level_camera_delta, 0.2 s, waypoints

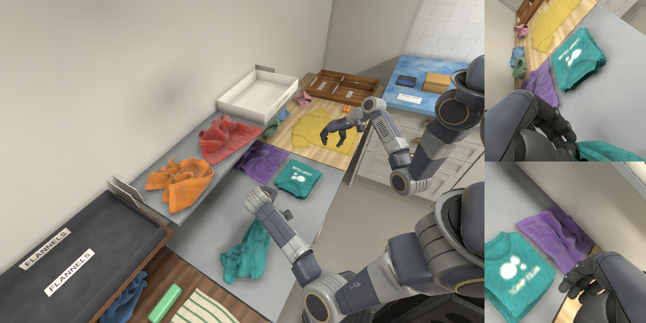R 348 744 819, 0 100 1, -92 0 39, 40, tips 15 19 124, 21 74 125, 4 74 125, -13 75 122, -28 77 109. L 29 798 528, -16 98 9, -48 -1 -88, 0, tips 15 -44 122, 21 -57 125, 4 -54 124, -13 -51 122, -27 -53 109. Base. Camera 978, -6 71 70, 100 8 0

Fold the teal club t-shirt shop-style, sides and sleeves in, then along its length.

R500500500500500500499t500500500i500500500m500499500r500501500l500500500 L512521518500500500500t502492497i499509497m500501499r500500500l500500500 B500500500
